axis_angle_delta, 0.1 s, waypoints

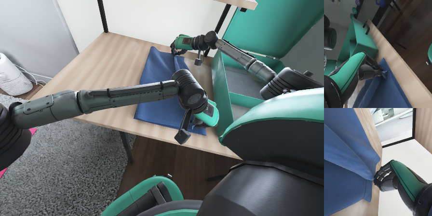R 653 -516 35, 51 -25 -82, 68 70 21, 0, tips 17 43 122, 21 58 126, 4 57 126, -13 51 122, -27 53 109. L 258 -315 34, 25 -18 -95, 70 72 5, 0, tips 13 -43 125, 24 -53 127, 3 -55 126, -13 -48 122, -28 -49 109. Base. Head -34 42. Camera 177 -47 411, 42 -41 -81, -54 -83 14

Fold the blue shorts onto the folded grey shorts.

right position: -0.1 -0.2 -0.2; rotation: 0.89 -0.45 -0.08 0.4; thumb: -0.1 0.1 -0.1; index: 0.0 -0.5 -0.3; middle: 0.1 -0.1 -0.2; ring: 0.0 0.6 0.0; little: -0.1 0.5 0.0
left position: -0.1 -0.2 0.0; rotation: 0.95 0.12 -0.29 0.5; thumb: 0.3 -1.2 -0.4; index: -0.4 0.8 -0.3; middle: 0.1 0.6 -0.2; ring: 0.0 -0.2 -0.1; little: 0.0 -0.3 0.0
base: 0.0 0.0 0.0
head: 0.7 0.0
